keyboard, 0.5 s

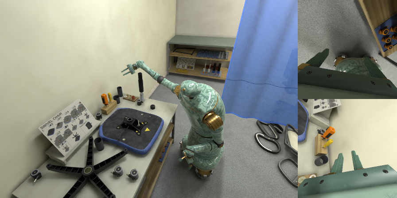R -312 744 1591, -88 31 -35, -41 -88 25, 27. L 270 1317 880, -5 99 15, -29 -15 95, 110. Base. Camera 1745, -3 57 82, 100 5 0

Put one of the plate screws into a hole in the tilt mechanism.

R> a7 f121 w64 k27 e21 l19
